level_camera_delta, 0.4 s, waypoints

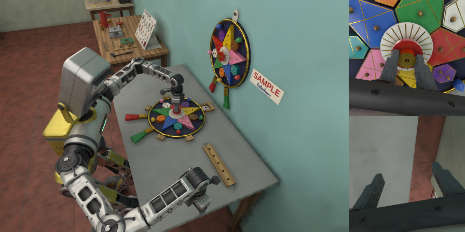R 73 801 313, 0 100 0, 62 0 -78, 80. L 13 831 913, 0 100 0, 16 0 99, 27. Base. Camera 900, 0 70 71, 100 0 0

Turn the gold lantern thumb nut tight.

R500500500500499500500 L501501500500446501510 B500500500
